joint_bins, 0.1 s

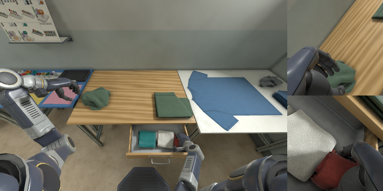R joints 68 -19 -26 81 28 -40 -63, 355 -268 28, 0 0 -100, 100 0 0, 64, tips 15 6 126, 21 86 127, 4 86 127, -13 86 123, -29 86 110. L joints 44 45 -5 101 47 -115 -33, 460 366 464, 8 -4 -100, -90 42 -9, 30, tips 14 -25 124, 21 -69 125, 4 -69 125, -13 -70 122, -28 -72 109. Torso joints 668. Base. Head 0 49. Camera 111 1 866, 66 0 -75, 0 -100 0

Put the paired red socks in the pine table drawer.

128 128 128 128 128 128 128 224 128 128 128 128 128 128 128 130 128 128 129 128 128 131 127 128 128 128 128 128 128 128 79 128 128 128 128 128 128 128 128 128 128 128 128 128 128 128 128 128 128 128 128 128
